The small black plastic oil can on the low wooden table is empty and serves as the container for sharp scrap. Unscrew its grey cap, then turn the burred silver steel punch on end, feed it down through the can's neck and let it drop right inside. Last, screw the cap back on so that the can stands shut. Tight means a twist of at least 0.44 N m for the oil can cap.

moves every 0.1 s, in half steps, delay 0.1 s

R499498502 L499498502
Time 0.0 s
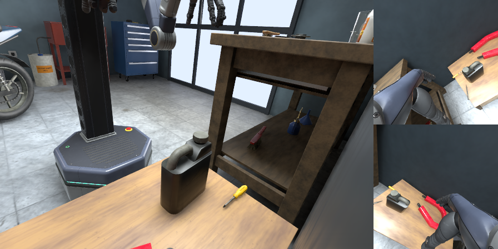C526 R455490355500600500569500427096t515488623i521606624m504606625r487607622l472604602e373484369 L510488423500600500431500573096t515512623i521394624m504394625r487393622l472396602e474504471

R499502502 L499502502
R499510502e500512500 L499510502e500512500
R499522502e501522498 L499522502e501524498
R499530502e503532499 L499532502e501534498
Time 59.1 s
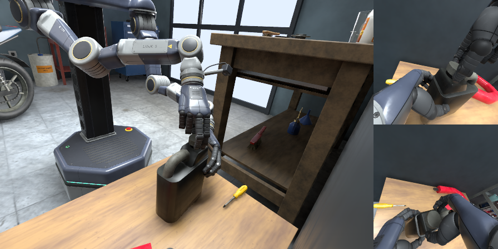C526 R512561360500600500510500401058t515510624i523583625m506583625r490540566l479539560e431519398 L513585362443549434425503566063t525489625i522411625m504412625r488412621l473417609e469555470

hold
R500498500
hold
hold
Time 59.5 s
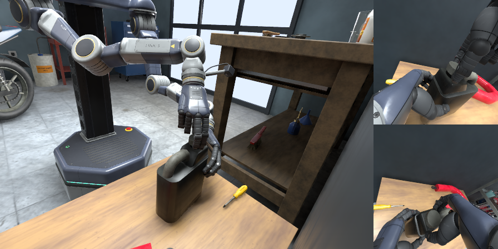C526 R512561360500600500509500400058t515510624i523583625m506583625r490540566l479539560e431519398 L513585362443549434425503566063t525489625i522411625m504412625r488412621l473417609e469555470

Rt500509500i500492500m500491500 Li499525498r500506500
Rt500513500i500488500m500488500
Rt500512500i500489500m500489500
Rt500509499i500496499m500496499r500500499l500500499
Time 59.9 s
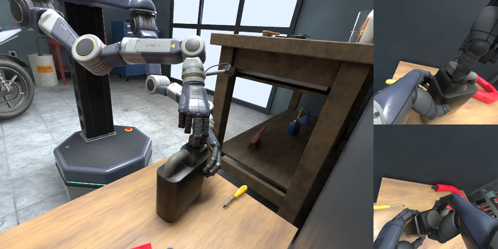C526 R512561360500600500510500400039t515520624i524574626m506574626r490540566l479539560e431519398 L513585362443549434425503566063t525489625i523411625m504412625r488412621l473417609e469555470

Rt502522494i499490497m500490496r500500497l500500498
Rt503537487i498482495m499483493l500500497
R500500500500488500500t504539485i498480495m499481493r500500497
R498500499500466500500t504540484i498477494m499478492r500500497l501501497
R498500499500442500500t504538485i498478494m500480492r500500497
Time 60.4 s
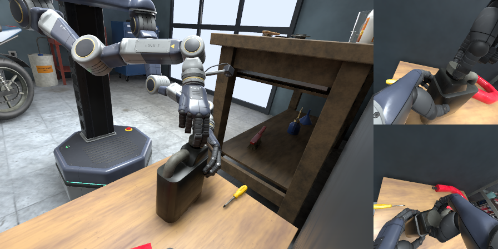C526 R512561360500600500513500401035t515523624i524574625m506573625r490540563l479539557e430520397 L513585362443549434425503566063t525489625i523411625m504411625r488412621l473417609e469555470

R500500500500420500500t503534488i498480495m500482494r500500497l501501498e441546455
R499500502501408498500t502530490i498484496m500485495r500500497l500500498
R499500502501406498500t502525492i498486497m500487496l500500498
R499500502500406500500t501521494i498488498m500489497r500501498l500500498
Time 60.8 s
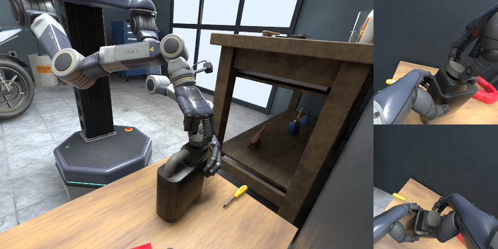C526 R511561360500600500571500430035t515522624i524573625m506573625r491540559l479540553e416531387 L513585362443549434425503566063t525489625i523411625m504412625r488412622l473417609e469555470

R500500500500406500500t501516496i499491498m500491497l500501498
R500500500500406500500t501512498i499492499m500493498r499501499
R500500500500406500500t501514497i499491498m500492498r499501499l500501499
R499500502500414500500t501521495i499489498m500490497
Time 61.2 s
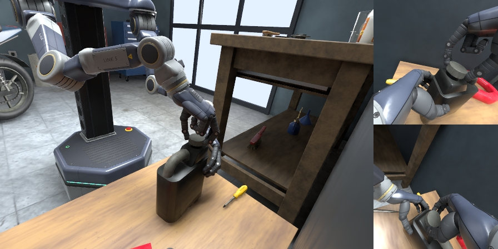C526 R512561359499600500600501494037t515521624i524573625m506572625r490541557l479541551e416526383 L513585362443549434425503566063t525489625i523411625m504412625r488412622l473417609e469555470

R499500502500430500500t502528492i499486497m500487496r500502499l500501500
R499496502501450498500t503531491i498485497m500486496
R499492502501476498500t503531490i498484496m500485495
R498492504
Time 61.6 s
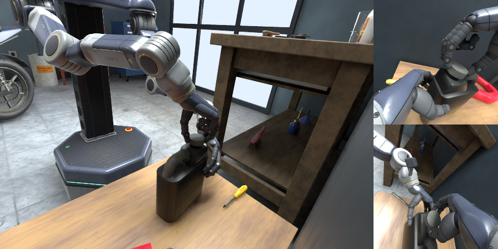C526 R512560360500600500592500539036t515521624i524572625m506572625r490543556l478542551e423514384 L513585362443549434425503566063t525489624i523411625m504412625r488412622l473417609e469555470

Rt503527492i499486497m500487496
Rt503526493i499487497m500488496
Rt503525493
Rt503523494i498489498m499489497
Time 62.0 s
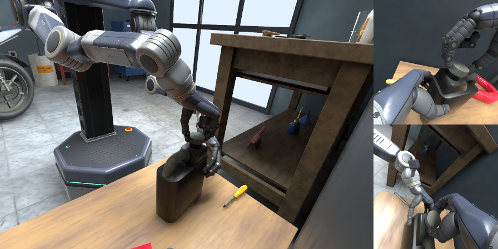C526 R512559360500600500592500540036t515521624i524572625m507572625r490543556l478542551e423514384 L513585362443549434425503566063t525490625i523411625m504412625r488412622l473417609e469555470

R499492502t503520495i498490498m499491497 L498514504t498476497i498514500m499507500r500503500
R497478501 L498504504t500498500i500501500m500501500r500501500
R493466497t503519496 L499500502t500501500i500499500m500499500r500499500l500498500
R479462489t501518496i499490498m500492498 L499500502t501502500i500497500m500497500r500497500l500497500
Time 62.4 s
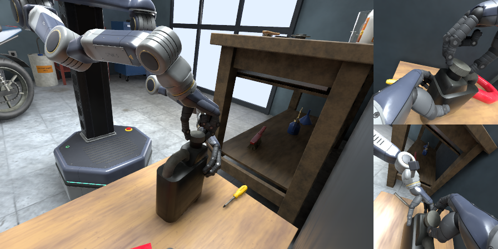C526 R512556360500600500592500540036t516521624i523573625m506572625r490543556l478542551e422514383 L513585363443550434425502566066t525492625i523410625m504411625r488412622l473417609e469555470

R458466480t501520496i499489498m500491498 Lt500502500i500496500m500496500r500496500
R432480467t501521495 Lt498507499i500493500m500493500r500493500l501495500
R414492457t501524494i499487498m500489497e439534464 Lt494516499i499487499m500486500r500487500l500489497
R409498453i499487497 Lt493519498i499489499m500487500r500486500l500486494
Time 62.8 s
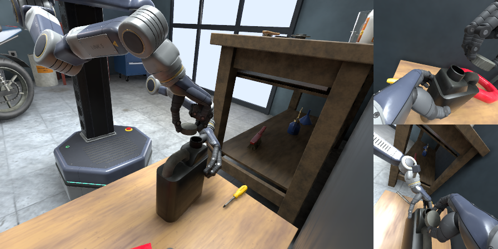C526 R500551354500600500592500540036t516521624i523573626m506572626r490543556l478542551e412520376 L513585363443550435425500566079t524497624i523403625m504404625r488405622l473410609e470555470

R411498454t501523494 Lt494513499i499494499m500492500l499487494
R413498455t501522495i499489498m500490497 Lt496504499
R412498456t501521495m500491497 L503494508t497500500i499500500l499494497
R410498456t501520495 L514486519
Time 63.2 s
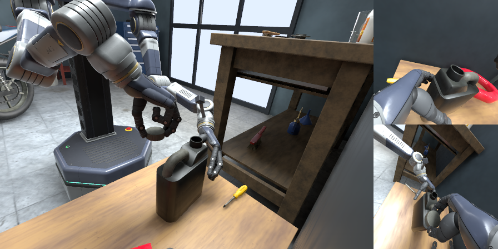C526 R481550343501600500592499540036t515521624i524573626m506572626r490543556l478542551e399526372 L513585363442550435425500566096t517513623i522394624m504394625r488393622l472397603e470555470

R419498460 L529474534
R439498470t501519496i499490498m500492498 L545458552
R462498482 L552452561
R483498493t501518496 L547458554
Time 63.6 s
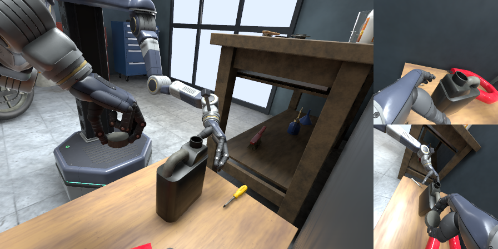C526 R465550335501600500592499540036t515521624i524573626m506572626r490543556l478542551e391528370 L521578372443550435425500566096t516512623i521394624m504394625r488393622l472396602e472556474

L530472537
Ri498491498 L513486516
hold
hold
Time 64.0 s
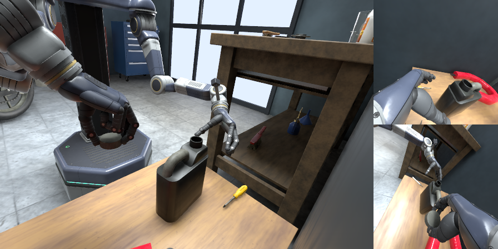C526 R464550334500600500592500540036t515521624i523573626m506572626r490543556l478542551e391528369 L527573378443550435425500566096t516512623i521394624m504394625r488393622l472395602e474556475

hold
hold
Rt501519495i499490497m500491497
hold
Rt501521495i499489498
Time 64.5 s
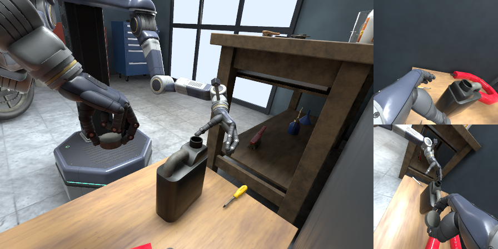C526 R464550334500600500592500540036t515521624i523573625m506572626r490543556l478542551e391528369 L527573378443550435425500566096t516512623i521394624m504394625r488393622l472395602e474556475

Rt502526493i499487497m500489496
Rt502529492i499485497m500487496
hold
Rt502528492 Lm500501500
